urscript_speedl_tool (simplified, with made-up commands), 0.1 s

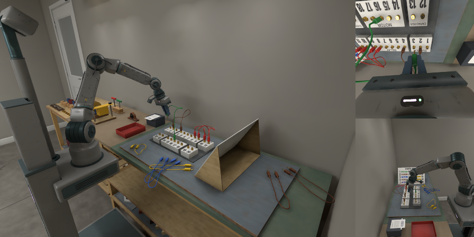R -87 433 1221, 29 95 11, -71 14 69, 12. Base. Camera 629, -1 36 93, 100 4 0

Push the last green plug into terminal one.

speedl(in_tool([-0.086, 0.101, 0.111, -0.25, -0.62, 0.16]), a=5)
rq_move(255)
set_base([0.000, 0.000, 0.00])
